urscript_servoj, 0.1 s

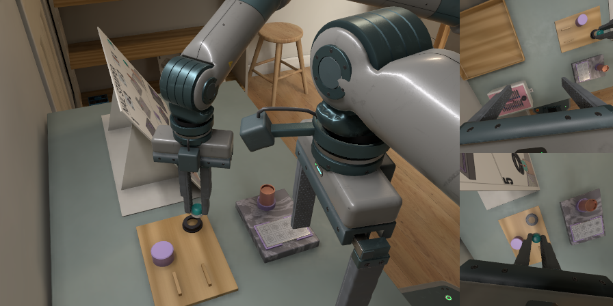R joints 105 21 -121 75 -69 69 -25, 720 -153 104, 1 0 -100, -95 32 -1, 21. L joints 101 29 -85 98 -79 99 -110, 601 117 261, 0 0 -100, 0 -100 0, 128. Torso joints 669. Camera 760 378 658, -15 -76 -63, -98 19 0
servoj([1.8298, 0.3650, -2.1159, 1.3146, -1.2083, 1.2027, -0.4325]) # right
rq_move(213) # right
servoj([1.7691, 0.5044, -1.4837, 1.7076, -1.3766, 1.7231, -1.9173]) # left
rq_move(0) # left
set_torso([0.669])

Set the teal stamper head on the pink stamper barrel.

servoj([1.8709, 0.4579, -2.1084, 1.5043, -1.2531, 1.1979, -0.5551]) # right
rq_move(219) # right
